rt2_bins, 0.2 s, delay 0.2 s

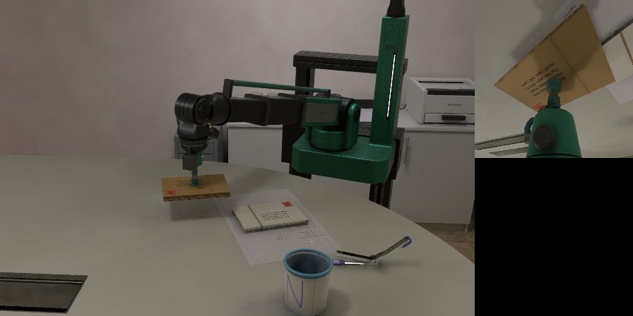R 820 -162 74, 0 0 -100, -15 99 0, 0. Camera 1837 384 598, -86 -36 -37, -39 92 0

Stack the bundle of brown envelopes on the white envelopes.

0 120 164 127 129 128 134 255
